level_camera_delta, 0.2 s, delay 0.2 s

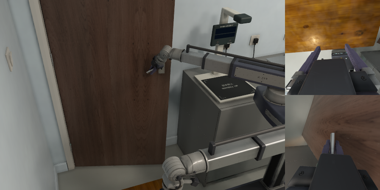R 55 875 1557, -35 81 47, -30 -57 77, 16. L 99 920 577, 0 100 0, -32 0 95, 80. Camera 1846, 0 56 83, 100 0 0

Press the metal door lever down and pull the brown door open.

R480481404495519530484 L499500500
